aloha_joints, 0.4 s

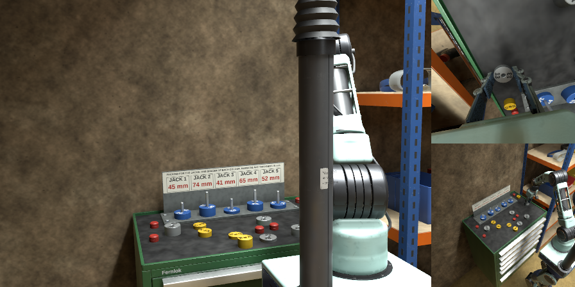R joints 18 34 -10 99 18 37 -38, 545 -218 26, 20 0 -98, 2 100 0, 49. Torso joints 421. Base. Camera -647 432 440, 96 -23 -13, -24 -97 -3
[0.315, 0.599, -0.171, 1.735, 0.307, 0.649, -0.661, 0.35, 0.421, 0.000, 0.000, 0.000]

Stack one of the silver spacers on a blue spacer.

[0.270, 0.558, -0.186, 1.738, 0.288, 0.683, -0.610, 0.28, 0.421, 0.000, 0.000, 0.000]
